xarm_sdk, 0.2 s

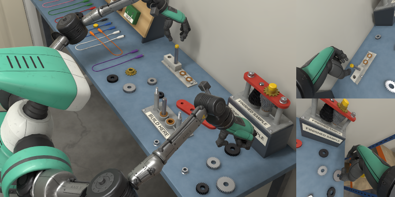R 707 -282 134, -1 0 -100, 99 -13 -1, 24, tips 17 20 107, 16 74 107, 6 44 74, -10 40 66, -21 39 60. L 737 271 155, 6 -2 -100, -97 25 -6, 30, tips 15 -24 124, 21 -69 126, 4 -69 125, -12 -70 122, -27 -72 109. Base. Camera 230 -916 1001, 23 70 -67, 95 -31 1
right.set_servo_cartesian([707.1, -282.1, 133.8, -179.4, -0.1, 82.6])
right.set_gripper_position(209)
right.move_thumb(16.6, 19.9, 106.8)
right.move_index(16.5, 73.5, 107.3)
right.move_middle(6.2, 43.6, 73.8)
right.move_ring(-9.8, 40.3, 65.9)
right.move_little(-21.1, 39.2, 59.6)
left.set_servo_cartesian([736.8, 270.5, 155.3, -176.6, -0.3, -104.8])
left.set_gripper_position(265)
left.move_thumb(14.9, -24.3, 124.4)
left.move_index(21.2, -69.0, 125.6)
left.move_middle(3.8, -69.4, 125.1)
left.move_ring(-12.1, -69.5, 121.8)
left.move_little(-27.3, -71.9, 109.1)
base.move(0.0, 0.0, 0.0)

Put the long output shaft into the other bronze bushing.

right.set_servo_cartesian([707.0, -282.1, 133.9, -179.4, -0.1, 82.6])
right.set_gripper_position(212)
right.move_thumb(16.5, 20.2, 106.8)
right.move_index(16.3, 73.6, 107.2)
right.move_middle(6.2, 43.6, 73.9)
right.move_ring(-9.9, 40.5, 65.9)
right.move_little(-21.5, 38.7, 59.1)
left.set_servo_cartesian([737.6, 265.2, 137.7, -176.6, -0.4, -104.8])
left.set_gripper_position(268)
left.move_thumb(14.9, -23.7, 124.3)
left.move_index(20.8, -69.0, 125.3)
left.move_middle(4.0, -69.8, 125.4)
left.move_ring(-12.0, -69.6, 121.8)
left.move_little(-27.3, -71.7, 109.2)
